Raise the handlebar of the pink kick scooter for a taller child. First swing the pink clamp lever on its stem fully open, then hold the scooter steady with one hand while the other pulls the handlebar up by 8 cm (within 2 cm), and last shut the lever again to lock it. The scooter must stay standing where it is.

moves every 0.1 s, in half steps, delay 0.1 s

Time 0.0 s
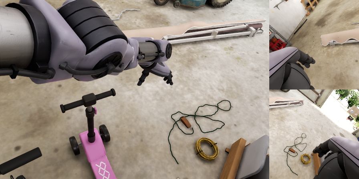C551 R539638377500600500590500543096t515488623i526605624m505606625r484606622l460602603e489542304 L437643424501600500591499459096t515512623i526395624m505394625r484394622l460398603e397584362

hold
R521510485508504497500t500503501i500497501m500496500r500496500l501497501 L504500500498504498500t500497501i500503501m500504500r500504500l501503501
R553528461519510491500t500507501i499493501m500493500r501493500l501495503 L512502499492512494500t500493501i499507501m500507500r501507500l501505503
R576540437531514486500t500510501i499490501m500490500r501490500l501493503 L522502497487520489500t500490501i499510501m500510500r501510500l502507503
R583544425539514482500t500511500i499490500m500489500r501490500l501494503 L528504496483528485500t500489500i499510500m500511500r501510500l501506503
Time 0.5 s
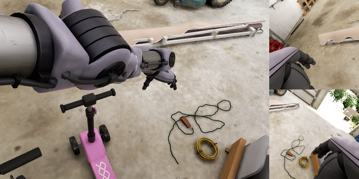C551 R546642372504600508592493538092t515493624i525600626m505601625r484601622l461598605e490544302 L439643424504600497589495454092t515507624i525400626m505399625r484399622l461402605e396584362

R568534436541510483500t500510500i499490500m500489500r501490500l501495502e489582423 L532502496483530483500t500490500i499510500m500511500r501511500l501505502
R545524447537504482500t500510500i499490500m500489500r501490500l501494502e469590424 L532502494483532481500t500490500i499510500m500511500r501511500l501506502
R531514456535502482500t500506500i500496500m500495500r500495500l502492502e474564442 L530502494485532481500t500489500i499510500m500511500r501511500l502508502
R522500465535498484500t500506500i500497500m500495500r500495500l502492501 L534500494485534481500t500489500i499510500m500511500r501510500l502509501
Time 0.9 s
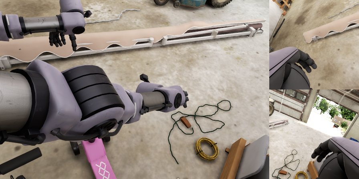C551 R559648360518592534592472529066t515506624i524587626m505587625r486588622l463590608e490558288 L445644422514597482575478438066t515494624i524414626m505413625r486413622l463410608e394584363

R514494469535496486500t500503500i500499500m500499500r500496500l501495501 L541498493483538479500t500497500i500501500m500501500r500505500l502508501
R504494472531494490500t500516499i499492499m500495499r500497500e468540468 L533498490485536481500t501484498i499507499m500504499r500505500l502508500
R499492480522494495500t500501500i500499500m500498500e453536487 L523498491491526485500t499500500i500502500m500502500r500502500l500502500
R501488486516494497500i500499500m500499500e458530491 L518498495495520490500t500499500i500504500m500505500r500503500l501503500
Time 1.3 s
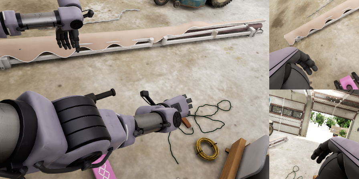C551 R562647355523580555588459524051t515516624i524582625m505583625r486584622l464584610e486566279 L453644419520593468554462425045t516481624i523422625m505420625r486421622l465421609e392584365

R503490482514496499500e477522481 L518498495495518490500t500492499i500506499
R504488476514494497500e490518471 L521498491493520488500t500499500i500501500m500501500
R498478472520490497500 L527496488491530483500t500492499i500504499m500503499l500501500
R488472465524486498500 L535494484489538477500t500505500i500498500m500501500
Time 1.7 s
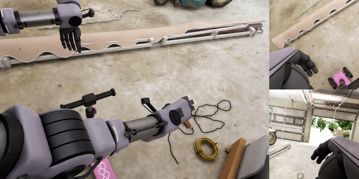C551 R562644352522574564586454523057t515511624i524583626m505583625r486584622l464584610e481570276 L457643418523589461539455420039t515478624i523425625m505423625r487423622l466422609e390583366

R483466459524482500500 L539492478490542473500m500500501
R480462461520480503500 L537490478492542473500t500505501m500499501
R480456461518480507500 L537488478494542474500
R479454459513480509500 L537486478496540472500
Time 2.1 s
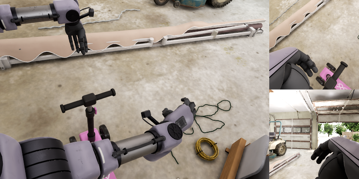C551 R558636345512563577583452527058t515511624i524583626m505583625r486584622l464584610e474577267 L465641413524582448505445416043t515482624i523424625m505424626r487423622l466423609e388583368

R477450456509480509500 L536486474496540472500
R475448458507480510500 L534486474496538472500
R473446458503480512500 L534484474498538470500
R471444458501482514500 L534482472498536468500
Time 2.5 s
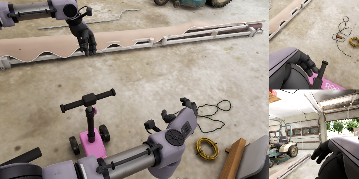C551 R552626336496558581582455536058t515510624i524583626m505583625r486584622l464584610e467581258 L472638407523575439471445422043t515482624i523424625m505424626r487423622l466423609e386582370

R469442458497486516500 L532482472500534468500
R468442460495488518500 L530482472502532468500
R468440460493490518500 L528480472502530468500
R466438460489492517500 L528480470502528468500
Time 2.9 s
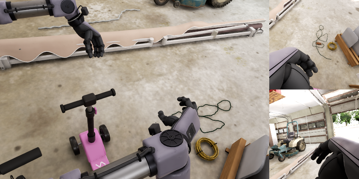C551 R545614327482560578583466545058t515510624i524583626m505583625r486584622l464584610e460583250 L479634401524570433441456432043t515482624i523424625m505424626r487423622l466423609e384582371

R464436460487496517500 L526480472504528468500
R463436458487498519500 L526480470504526466500
R463436458485502519500 L524478469504524466500
R462438460485504519500 L522478469506520466500
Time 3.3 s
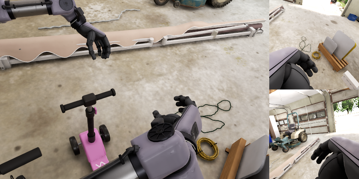C551 R537601318472564572585481549058t515510624i524583626m505583625r486584622l464584610e455584243 L485629395527566430420474445043t515482624i523424625m505424626r487423622l466423609e383581372

R462440462485508517500 L520478473506518468500
R464446464487510515500 L518480475506514472500
R472458472491508511500 L515484481503510478500
R479468479493506510500 L511488485503506484500
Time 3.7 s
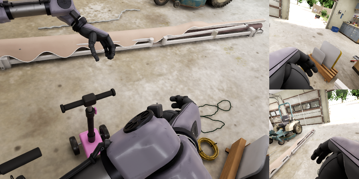C551 R530589310469568567589496545058t515510624i524583626m505583625r486584622l464584610e451585238 L489625389532563429411495455043t515482624i523424625m505424626r487423622l466423609e382581372

R491482489 L506494492501504490500
R498494498
R500500502500500500500 L500500502500500500500
hold
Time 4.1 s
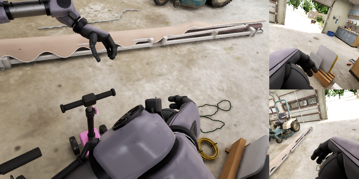C551 R528586308469568566590500543058t515510624i524583626m505583625r486584622l464584610e450585236 L490624388534561429410500457043t515482624i523424625m505424626r487423622l466423609e382581372

hold
hold
B499503497
B498508493
B496513487
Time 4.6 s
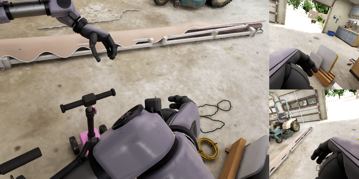C551 R528586308469568566591500543058t515510624i524583626m505583625r486584622l464584610e450585237 L490624388534562429410500457043t515482624i523424625m505424626r487423622l466423609e382581372

B495519482
B494524477
B492529472
B491534467
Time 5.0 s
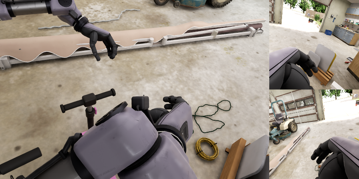C551 R524586308472568567592500538058t515510624i524583626m505583625r486584622l464584610e443585240 L490624389530562427408500462043t515482624i523424625m505424626r487423622l466423609e381581378

B490539463
B489544458
B488549453
B487552449
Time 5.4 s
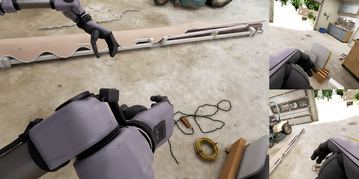C551 R514586308479568570596500528058t515510624i524583626m505583625r486584622l464584610e427585250 L489624393522562425404500472043t515482624i523424625m505424626r487423622l466423609e380581393

B487556446
B486559443
B485563440
B485567436
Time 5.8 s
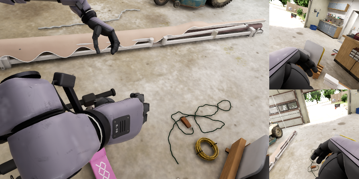C551 R501586310490568572599500513058t515510624i524583626m505583625r486584622l464584610e406585266 L489624398511562422401500486043t515482624i523424625m505424626r487423622l466423609e381581415

B484570433
B484571432
B484573430
B484574430
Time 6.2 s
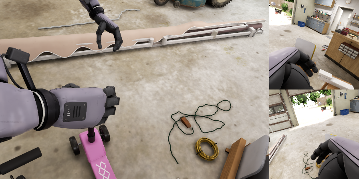C551 R486586316504568573600500494058t515510624i524583626m505583625r486584622l464584610e384585290 L491624404496562421400500506043t515482624i523424625m505424626r487423622l466423609e388581442

B484575429
B483576426
B483577426
B483576428
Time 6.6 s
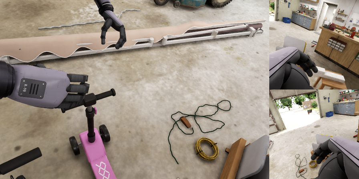C551 R470586326519568571596500474058t515510624i524583626m505583625r486584622l464584610e365585322 L493624411480562424403500526043t515482624i523424625m505424626r487423622l466423609e401581469

B483577427
B484575427
B484574428
B484573429
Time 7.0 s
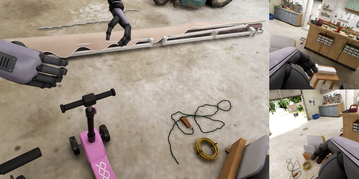C551 R457586338533568565589500454058t515510624i524583626m505583625r486584622l464584610e354585356 L497624417464562430411500545043t515482624i523424625m505424626r487423622l466423609e419581492

B484570433
B484568436
B485566437
B485563440
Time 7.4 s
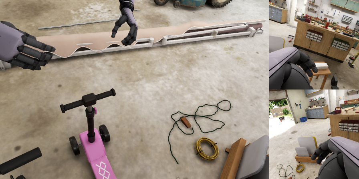C551 R448586352545568557578500438058t515510624i524583626m505583625r486584622l464584610e349585390 L502624421451562438421500562043t515482624i523424625m505424626r487423622l466423609e440581511

B486558444
B487555447
B488551451
B489547454
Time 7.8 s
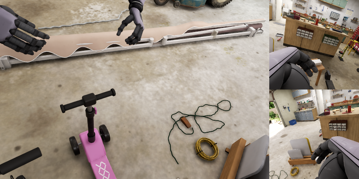C551 R442586365554568549567500426058t515510624i524583626m505583625r486584622l464584610e351585418 L507624425442562447433500574043t515482624i523424625m505424626r487423622l466423609e460581523

B489542459
B490538463
B491533468
B493528473
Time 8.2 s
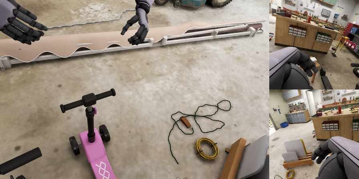C551 R439586375560568542558500418058t515510624i524583626m505583625r486584622l464584610e355585439 L511624426436562455442500582043t515482624i523424625m505424626r487423622l466423609e476581530

B494523478
B495517484
B497511489
B498506494
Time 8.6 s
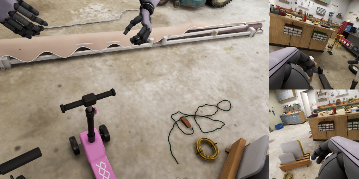C551 R438586381562568538552500415058t515510624i524583626m505583625r486584622l464584610e359585450 L513624427433562459448500585043t515482624i523424625m505424626r487423622l466423609e486581533

hold
hold
hold
hold
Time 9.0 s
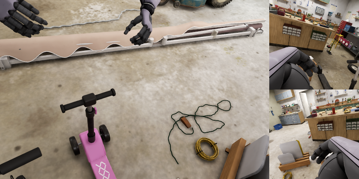C551 R438586382563568537551500414058t515510624i524583626m505583625r486584622l464584610e359585452 L513624427432562460449500586043t515482624i523424625m505424626r487423622l466423609e487581533

hold
R500502500
R500510500e500510500 L500510500e500510500
R500526500e500528500 L500528500e500528500
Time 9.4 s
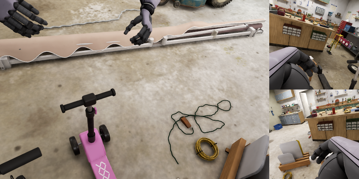C551 R438586382563568537551500414058t515510624i524583626m505583625r486584622l464584610e359585452 L513624427433562460449500586043t515482624i523424625m505424626r487423622l466423609e487581533

R500542500e500542500 L500544500e500542500
R500550500e500546502 L500550500e500546498
R500546500e500544502 L500546500e500544500
R500538500e500544498 L500536500e500544502
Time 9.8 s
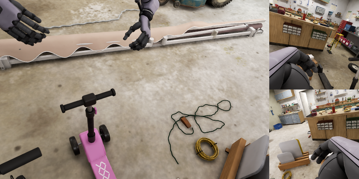C551 R438595382563568537551500414058t515510624i524583626m505583625r486584622l464584610e359592452 L513633427432562460449500586043t515482624i523424625m505424626r487423622l466423609e487588533

R500520500e500528498 L500520500e500528502
hold
hold
L500500500
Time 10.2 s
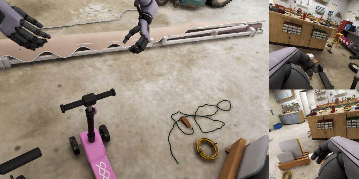C551 R438598382563568537551500414058t515510624i524583626m505583625r486584622l464584610e359597452 L513636427433562460449500586043t515482624i523424625m505424626r487423622l466423609e487594533

hold
hold
R500504500 L500504500
R500508500e500508500 L500508500e500508500
R500516500e500516500 L500516500e500516500
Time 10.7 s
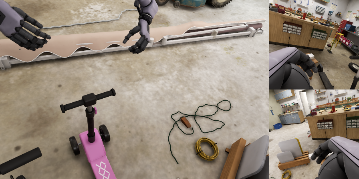C551 R438599382563568537551500414058t515510624i524583626m505583625r486584622l464584610e359597452 L513637427432562460449500586043t515482624i523424625m505424626r487423622l466423609e487594533

R500522500e500524500 L500522500e500524500
R500528500e500530500 L500528500e500530500
R500536500e500538500 L500536500e500538500
R500542500e500542500 L500542500e500542500
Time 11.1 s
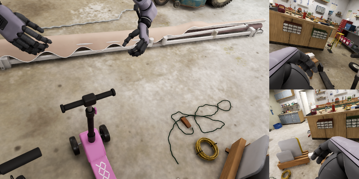C551 R438604382563568537551500414058t515510624i524583626m505583625r486584622l464584610e359602452 L513642427433562460449500586043t515482624i523424625m505424626r487423622l466423609e487598533

R500546500e500544502 L500546500e500544500
R500552500e498544504 L500552500e498544498
R500554500e498544504 L500554500e498544496
R500548500e500542502 L500546500e500544498
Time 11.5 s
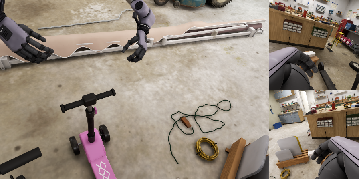C551 R438614382563568537551500414058t515510624i524583626m505583625r486584622l464584610e359611452 L513652427432562460449500586043t515482624i523424625m505424626r487423622l466423609e487607533

R500546500e500544502 L500546500e500544500
R500544500e500544500 L500544500e500544500
R500544500e500544500 L500544500e500544500
R500542500e500544500 L500542500e500544500
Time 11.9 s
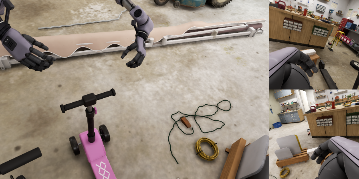C551 R438624382563568538551500414058t515510624i524583626m505583625r486584622l464584610e359620453 L513662427432562460449500586043t515482624i523424625m505424626r487423622l466423609e487616532

R500542500e500544500 L500542500e500544502
R500542500e500542500 L500542500e500542500
R500542500e500542500 L500544500e500542500
R500540500e500542500 L500542500e500542500
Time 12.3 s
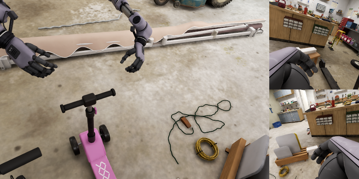C551 R438633382563568537551500414058t515510624i524583626m505583625r486584622l464584610e359629453 L513671427432562460449500586043t515482624i523424625m505424626r487423622l466423609e487625532

R500540500e500542500 L500540500e500542502
R500542500e500542500 L500540500e500542502
R500542500e498542500 L500540500e500542500
R500542500e498542500 L500542500e500542500
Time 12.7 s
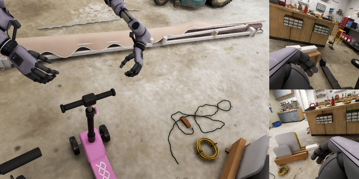C551 R438641382563568537551500414058t515510624i524583626m505583625r486584622l464584610e359637453 L513679427433562460449500586043t515482624i523424625m505424626r487423622l466423609e487634532

R500544500e498542500 L500544500e500542500
R500544500e500542500 L500544500e500542500
R500544500e500544500 L500544500e500544500
R500540500e500544500 L500542500e500544502
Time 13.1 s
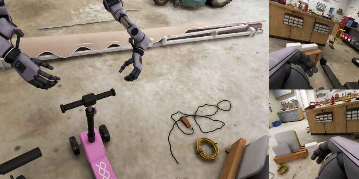C551 R438650382563568538551500414058t515510624i524583626m505583625r486584622l464584610e359646453 L513688427432562460449500586043t515482624i523424625m505424626r487423622l466423609e487643532

R500544500e500544500 L500544500e500544500
R500544500e500544500 L500544500e500544500
R500542500e500542500 L500540500e500542500
R500542500e500542500 L500542500e500542500
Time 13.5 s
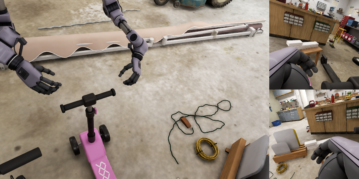C551 R438659382563568537551500414058t515510624i524583626m505583625r486584622l464584610e359655453 L513697427432562460449500586043t515482624i523424625m505424626r487423622l466423609e487652532

R500542500e500544500 L500544500e500544500
R500542500e500544500 L500544500e500544500
R500544500e500544500 L500544500e500544500
R500544500e500544500 L500544500e500544500
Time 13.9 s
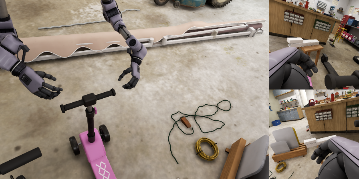C551 R438668382563568537551500414058t515510624i524583626m505583625r486584622l464584610e359664453 L513706427432562460449500586043t515482624i523424625m505424626r487423622l466423609e487661532

R500544500e500544500 L500542500e500544500
R500544500e500542500 L500542500e500542500
R500544500e500542500 L500544500e500542500
R500542500e500542500 L500542500e500542500
